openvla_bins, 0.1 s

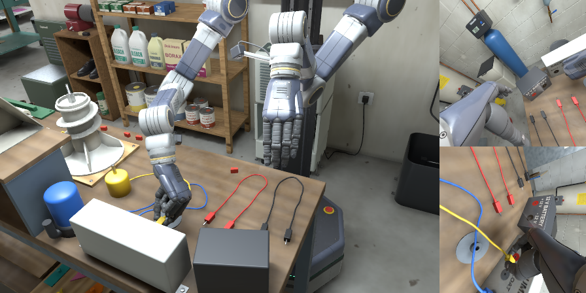R -136 175 829, -44 88 18, 85 47 -23, 4, tips 15 32 124, 17 57 126, 6 45 63, -10 43 56, -22 42 51. L 115 -6 732, 7 81 57, 23 -58 79, 96, tips 15 12 123, 21 -106 124, 4 -106 125, -13 -107 122, -28 -104 102. Base. Camera 675, -7 -82 -57

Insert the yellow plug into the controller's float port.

128 128 128 128 128 128 0 128 128 128 128 128 128 128 128 129 128 128 128 128 128 129 128 128 128 128 128 128 255 128 128 128 128 128 128 128 128 128 128 128 128 128 128 128 128 128 128
